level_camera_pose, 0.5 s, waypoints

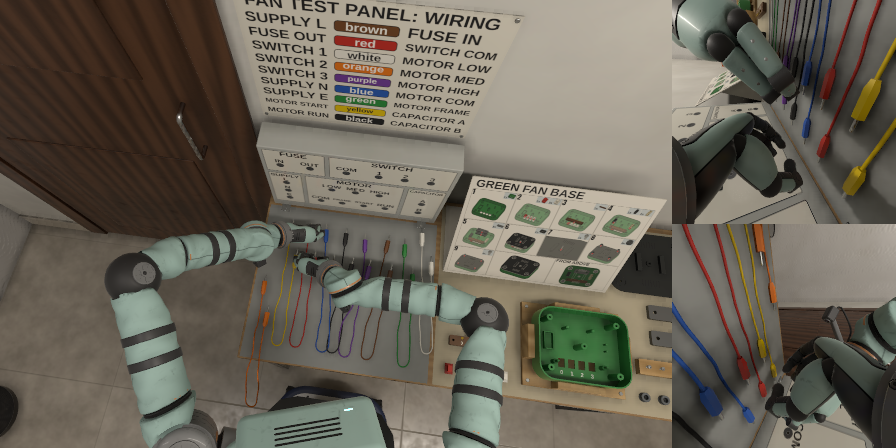R -61 1085 325, 9 76 64, -99 0 14, 10, tips 14 23 90, 14 56 92, 6 36 62. L -75 1087 407, 8 77 63, -99 -1 14, 10, tips 14 -23 90, 15 -56 92, 5 -37 62. Base. Camera 1146, 0 93 36, 100 0 0
R485771331509576564401500514010t500500500i500500500m500500500 L481772352508577563401499514010t500500500i500500500m500500500 B500500500

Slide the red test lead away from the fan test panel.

R485786331509576564401500514011 L481787351509577563401499515010
